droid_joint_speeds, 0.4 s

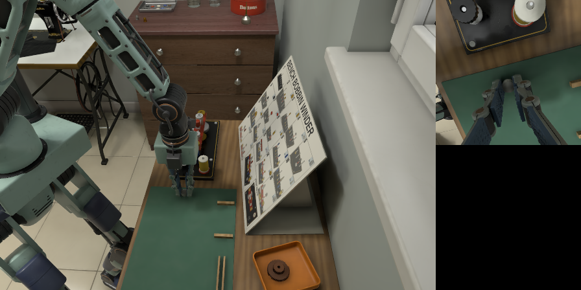R joints -30 30 -4 122 5 28 90, 391 183 831, 0 0 -100, 92 39 0, 16. Torso joints 336. Base. Camera 766 -279 1512, -37 65 -67, 89 46 -4

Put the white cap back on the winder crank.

[-0.22, -0.26, -0.04, -0.07, -0.04, 0.33, 0.22, 1.00, 0.000, 0.000, 0.000, 0.000]
